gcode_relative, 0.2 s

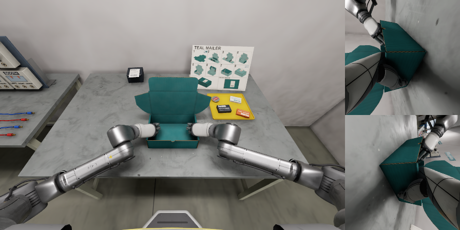R 575 -135 33, 69 -4 -73, 4 100 -2, 4, tips 19 50 133, 24 70 134, 7 71 134, -11 72 131. L 573 128 37, 71 10 -69, -8 99 6, 14, tips 17 -44 135, 24 -73 134, 6 -75 135, -11 -76 131. Base. Head 0 49. Camera 130 0 670, 65 0 -76, 0 -100 0

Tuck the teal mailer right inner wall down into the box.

T1 G91 G1 X0.0 Y0.0 Z0.0 A0.0 B0.0 C0.0 S0.0
T2 G91 G1 X-5.7 Y-1.6 Z18.3 A-2.3 B1.6 C-2.9 S37.5
T2 M100 (thumb) -2.7 18.7 -1.0
T2 M100 (index) 0.5 -9.8 0.6
T2 M100 (middle) 0.0 -7.2 0.0
T2 M100 (ring) 0.0 -7.7 0.0
